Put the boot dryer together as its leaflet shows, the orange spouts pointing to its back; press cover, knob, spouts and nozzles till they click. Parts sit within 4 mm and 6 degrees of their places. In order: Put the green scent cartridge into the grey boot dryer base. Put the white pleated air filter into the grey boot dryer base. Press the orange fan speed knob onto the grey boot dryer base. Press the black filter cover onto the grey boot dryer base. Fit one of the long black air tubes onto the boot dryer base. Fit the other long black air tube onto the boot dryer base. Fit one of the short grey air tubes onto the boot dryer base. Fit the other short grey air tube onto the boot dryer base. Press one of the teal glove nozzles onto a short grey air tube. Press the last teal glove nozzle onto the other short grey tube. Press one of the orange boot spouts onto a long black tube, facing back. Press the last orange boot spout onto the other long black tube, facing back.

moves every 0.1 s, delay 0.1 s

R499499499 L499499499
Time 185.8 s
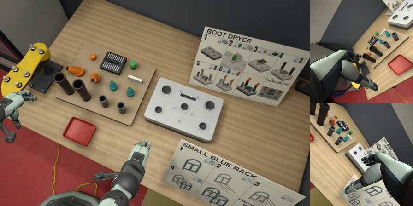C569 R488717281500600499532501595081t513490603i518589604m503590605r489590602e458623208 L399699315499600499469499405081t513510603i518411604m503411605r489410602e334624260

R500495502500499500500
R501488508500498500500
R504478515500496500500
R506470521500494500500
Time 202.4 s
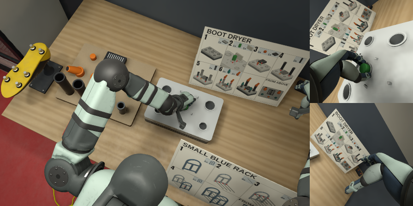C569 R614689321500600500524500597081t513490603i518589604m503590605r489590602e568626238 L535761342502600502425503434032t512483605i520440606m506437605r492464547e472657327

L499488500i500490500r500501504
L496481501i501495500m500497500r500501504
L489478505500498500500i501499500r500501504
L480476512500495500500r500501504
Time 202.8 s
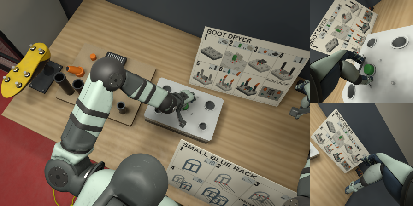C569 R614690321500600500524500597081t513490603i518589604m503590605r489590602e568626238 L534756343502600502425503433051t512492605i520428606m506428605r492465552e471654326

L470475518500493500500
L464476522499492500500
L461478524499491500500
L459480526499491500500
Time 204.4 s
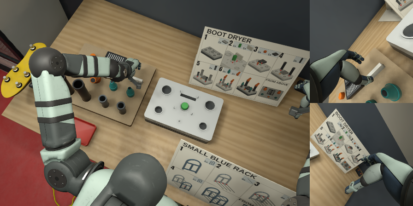C569 R614689321500600500524500597081t513490603i518589604m503590605r489590602e568627238 L480758378500600500462500408052t512493604i520428606m506428605r492466555e431654333

hold
hold
hold
hold
hold
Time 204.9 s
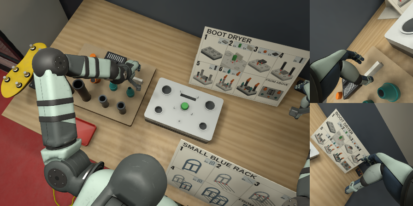C569 R614689321500600500524500597081t513490603i518589604m503590605r489590602e568627238 L480761378500600500462500408052t512493604i520428606m506428605r492466555e431657334

hold
L501499499
hold
L501500499
L500500499
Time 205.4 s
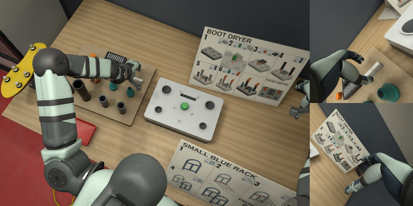C569 R614689321500600500524500597081t513490603i518589604m503590605r489590602e568627238 L480761378500600500462500408052t512493604i520428606m506428605r492466555e432657334

hold
hold
L499505499t500496500i500503500m500504500
L500512499500499500500t500493500i500506500m500507500
L500517500t500490500i500509500m500510500
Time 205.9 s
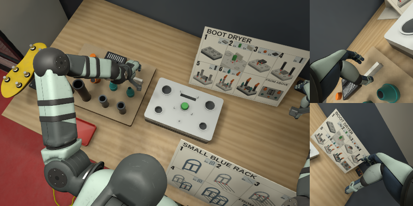C569 R614689321500600500524500597081t513490603i518589604m503590605r489590602e568627238 L480761378500600500462500408051t512492604i520428606m506429605r492466555e432657334

L501518500t500494500i500510500m500505500
L500516500t500496500i500505500m500505500
L500514499t500497500i500504500m500503500
L499508499t500498499i499503499m500502499
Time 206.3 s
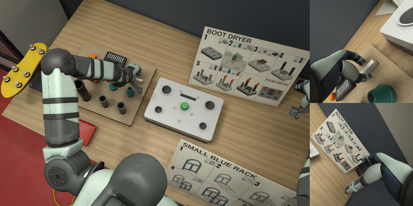C569 R614689321500600500524500597081t513490603i518589604m503590605r489590602e568627238 L481769378500600500463500407033t512484605i520439606m506437605r492466555e435662337

Lt501488497i499508498m499506498r500500499
Lt500498500i500501500m500501500r500500501
Lt501495500i500502500m500503500r500500499
Lt500504501i500498501m500499501r500500501
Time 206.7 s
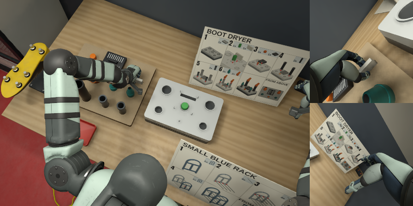C569 R614689321500600500524500597081t513490603i518589604m503590605r489590602e568627238 L481771378500600500463500407021t513477603i519444604m505442604r492466555e435664338

Lt500499500i500503500m500503500
Lt500498500i500504500m500504500
Li500505500
Li500504500m500504500
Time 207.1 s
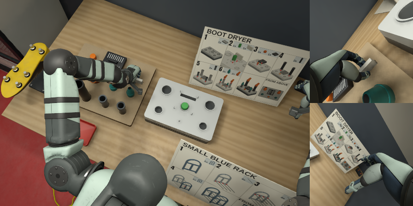C569 R614689321500600500524500597081t513490603i518589604m503590605r489590602e568627238 L481771378500600500463500407019t513477604i520446605m505445605r492466556e435664338

Lt500497500i500504500m500504500
Li500505500m500504500
Li500505500m500504500
Lt500497500i500505500m500504500
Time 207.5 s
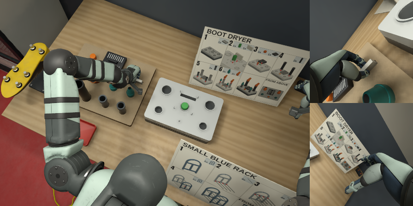C569 R614689321500600500524500597081t513490603i518589604m503590605r489590602e568627238 L481771378500600500463500407012t513474604i520450605m505449605r492466556e435664338

Lt500502501i500500499m500504501
Li500499499m500505500
Lt500496499i499503499m500501499
Lt501489497i499506499m500502498r500500498
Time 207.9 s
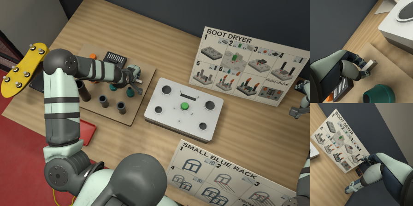C569 R614689321500600500524500597081t513490603i518589604m503590605r489590602e568627238 L481771379500600500463500407011t513476605i520451605m506453606r492466556e435664338

Lt501485495i499509498m499505496
Lm499506497r500500497
Li498509497m499507497
Lr500500498
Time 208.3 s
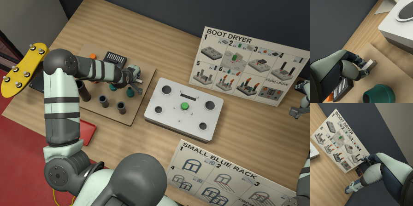C569 R614689321500600500524500597081t513490603i518589604m503590605r489590602e568627238 L481771379500600500463500407008t513473604i521453606m505453605r492466553e435664338

Lr500500498
Lt501487496m500506497r500500498
L499498499
L499491499r500500498
L499482498e494490495
L501470498e492483491
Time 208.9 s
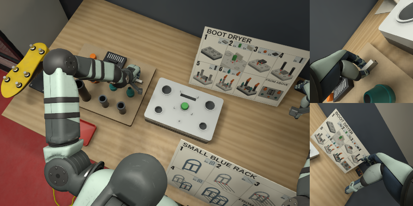C569 R614689321500600500524500597081t513490603i518589604m503590605r489590602e568627238 L481770379500600500463500407008t513474604i519453606m505453605r492466550e435663337

L503461497m500505498r500499498
L510454495
L519452491
L530457486
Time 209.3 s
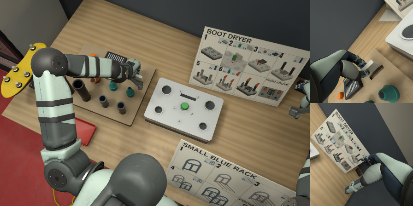C569 R614689321500600500524500597081t513490603i518589604m503590605r489590602e568627238 L482755378500600500463501407008t513473604i519454605m506453605r492465548e432653332

L538465482r500499499
L544476480
L548484478
L550492477
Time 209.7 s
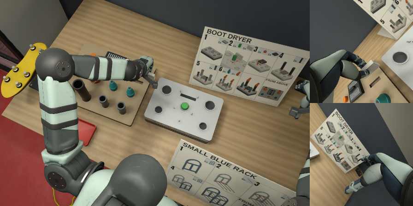C569 R614689321500600500524500597081t513490603i518589604m503590605r489590602e568627238 L498740371500600500463500407008t513473604i519454605m506453605r492464547e442643325

L550498477
L549504478
L548508478e543513495
L546511479
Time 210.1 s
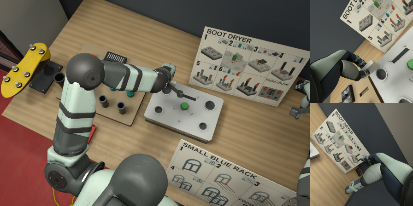C569 R614689321500600500524500597081t513490603i518589604m503590605r489590602e568627238 L519739361500600500463500407008t513473604i519454605m506453605r492464547e462643321

L541514481
L530514486
L518512491
L507506496i499509496
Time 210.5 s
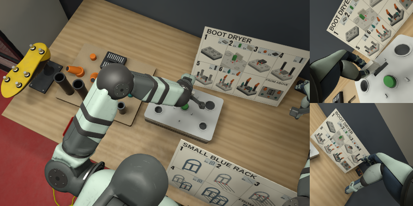C569 R614690321500600500524500597081t513490603i518589604m503590605r489590602e568627238 L537745354500600500463500407008t513473604i519454605m506453605r492464547e477650318

hold
L498499500
hold
hold
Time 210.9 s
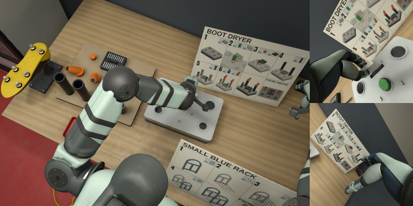C569 R614689321500600500524500597081t513490603i518589604m503590605r489590602e568626238 L539746353500600500463500407007t512474604i521455605m506453605r492464547e480651317

hold
hold
hold
L497499499t503487496
hold
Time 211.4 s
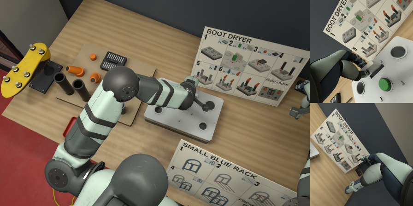C569 R614690321500600500524500597081t513490603i518589604m503590605r489590602e568627238 L539746353500600501463500407007t512474604i521455605m506453605r492464547e480651317

hold
L499500500
hold
L499501500499499499500
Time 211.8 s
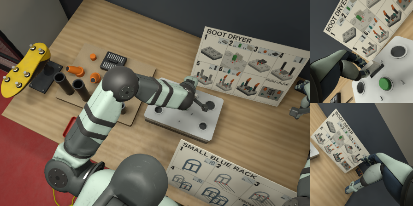C569 R614689321500600500524500597081t513490603i518589604m503590605r489590602e568627238 L539746353500600501463501407007t513474604i521454605m506453605r492464547e479651318

L498504501497498498500
L498506502495496496500
L498507503494494494500t503487496i497509496
L498507503494494494500
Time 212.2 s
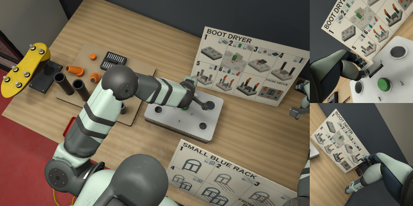C569 R614689321500600500524500597081t513490603i518589604m503590605r489590602e568627238 L539748353503600497466498406007t513474604i521454605m506453605r492464547e478653319

L498506503495495495500
L498506502496496497500
L498505500
L499504499
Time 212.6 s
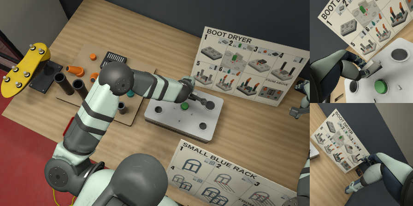C569 R614689321500600500524500597081t513490603i518589604m503590605r489590602e568627238 L539751354510599489473492404007t513474604i520454605m506453605r492464547e476655323

L499505499
L497505500
L496504501501500501500
L497503500502500503500
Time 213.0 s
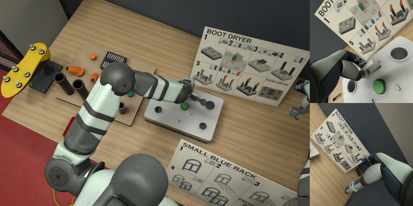C569 R614690321500600500524500597081t513490603i518589604m503590605r489590602e568627238 L539754354510599489473492404007t513474604i520454605m506453605r492464547e477657324

L499503499503500506500
L502503498503500508500
L504504497503500509500i498510496m499504498
L504504497502500507500
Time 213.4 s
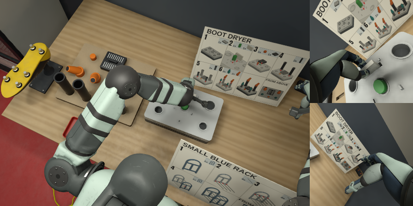C569 R614689321500600500524500597081t513490603i518589604m503590605r489590602e568627238 L538755355502600493474494404007t513474604i520454605m506453605r492464547e481658321

hold
L499501499
hold
hold
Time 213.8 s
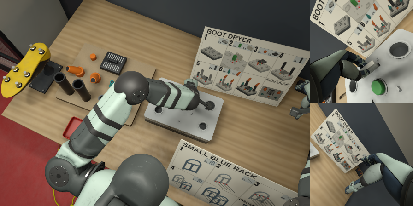C569 R614690321500600500524500597081t513490603i518589604m503590605r489590602e568627238 L540756354496600495474494404007t513474604i521455605m505453605r492464547e485660318

L498500499
hold
L499503499
L499509499
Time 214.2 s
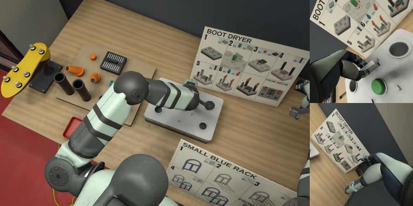C569 R614689321500600500524500597081t513490603i518589604m503590605r489590602e568626238 L540756354496600495474494404008t513474604i521455605m505453605r492464547e485659318

L498513499
L497514500
L496511500
L496506499
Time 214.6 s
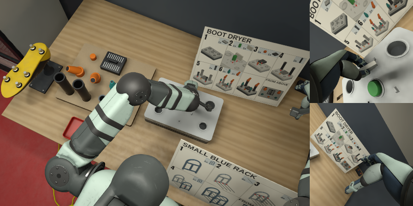C569 R614690321500600500524500597081t513490603i518589604m503590605r489590602e568626238 L541760354497600495474494404008t515474604i521454605m505453605r492464547e487662319

Lm500504499
L496504498500500501500
hold
L496504499
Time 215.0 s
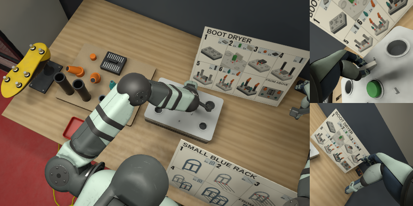C569 R614689321500600500524500597081t513490603i518589604m503590605r489590602e568626238 L540760354497600495474495404008t515473604i521454605m506452605r492464547e487663319

L496500499t500488497
L496493499
L496486499
L497480499
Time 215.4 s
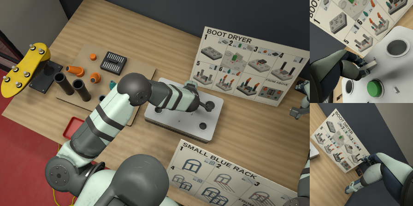C569 R614690321500600500524500597081t513490603i518589604m503590605r489590602e568627238 L540760354496600495474494404008t515474604i521454605m506452605r492464547e487662319

L498477498
L499477499
L500479499
L499482500
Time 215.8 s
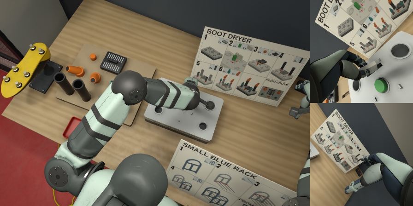C569 R614689321500600500524500597081t513490603i518589604m503590605r489590602e568626238 L539751354496600495474494404008t514474605i521455605m506452605r492464547e484656317

L499487500
hold
hold
hold
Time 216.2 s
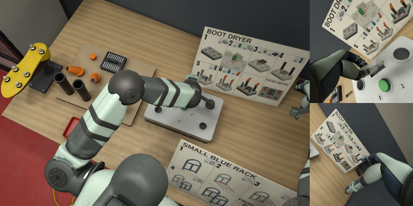C569 R614689321500600500524500597081t513490603i518589604m503590605r489590602e568627238 L540746354496600495474494404008t514474605i521455605m506452605r492464547e483653316

L498498500503500499500
L496497500506500497500
L495496499509500496500
L495495499511500496500
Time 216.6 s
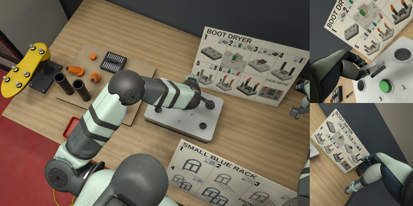C569 R614690321500600500524500597081t513490603i518589604m503590605r489590602e568627238 L539745354497600499474499404008t514474605i521455605m506452605r492464547e483652315

L496496500510500497500
L497497500507500498500
hold
L499499500501500499500
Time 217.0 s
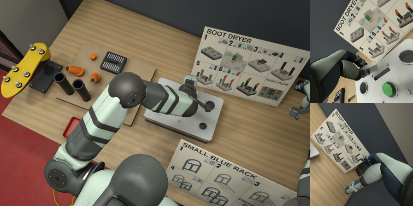C569 R614689321500600500524500597081t513490603i518589604m503590605r489590602e568627238 L538744355502599512474513404008t514474605i521455605m506452605r492464547e484651313

hold
hold
hold
L498503499498498499500
L499508499496497498500
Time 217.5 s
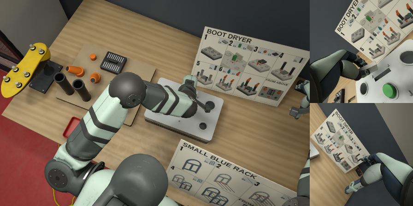C569 R614689321500600500524500597081t513490603i518589604m503590605r489590602e568627238 L538744355503599513474514404008t514474605i521455605m506452605r492464547e484651313

L500514499493496496500
L500518499491495495500
L500519499490494494500
L500517499491494494500
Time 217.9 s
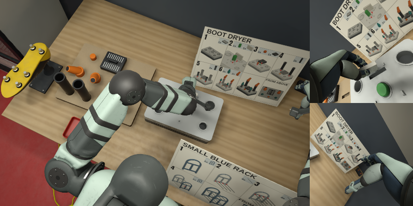C569 R614689321500600500524500597081t513490603i518589604m503590605r489590602e568627238 L539749354507600504480505402008t514474605i521455605m506452605r492464547e483654317

L499513498493496496500
L500509498495498497500
hold
hold
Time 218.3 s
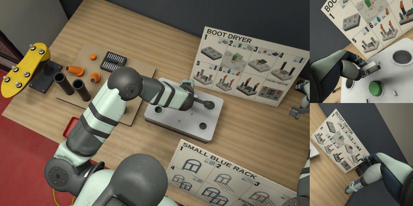C569 R614689321500600500524500597081t513490603i518589604m503590605r489590602e568626238 L539755354513599494487496401008t512475605i520456605m506452605r492464547e481658321

Lt503485496m500503499
hold
hold
hold
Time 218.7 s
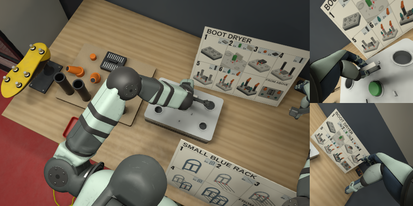C569 R614689321500600500524500597081t513490603i518589604m503590605r489590602e568627239 L539755354514599494487496401008t511475605i520457604m506453605r492464547e481658321

L500503498499500498500
L500503498498500495500
L500503499497501491500
L500502501497502489500t505485495i498507497m499504498
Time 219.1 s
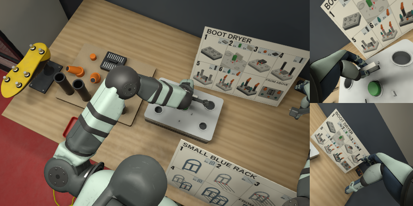C569 R614689321500600500524500597081t513490603i518589604m503590605r489590602e568627238 L540755353517598492487495401008t512475605i520457604m506452606r492464547e480659322

L498500501498502490500
L498499500499501493500
L499500499499500496500
L499502499
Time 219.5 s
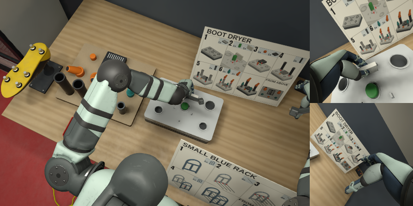C569 R614689321500600500524500597081t513490603i518589604m503590605r489590602e568627238 L540756354530595488484493402008t513474604i521455605m505452606r492464547e474659327

L499505500
L498506500
L497505500500500501500
L496503500501500502500
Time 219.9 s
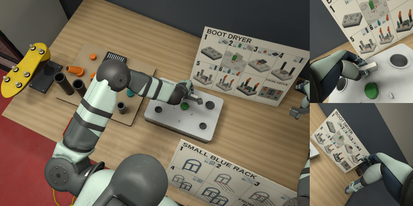C569 R614690321500600500524500597081t513490603i518589604m503590605r489590602e568627238 L540758354531594488484493402008t513474604i521455605m505451606r492464547e473661328

L498503499502500505500
L500504498503500507500
L502504498504500508500
L502503498503500508500
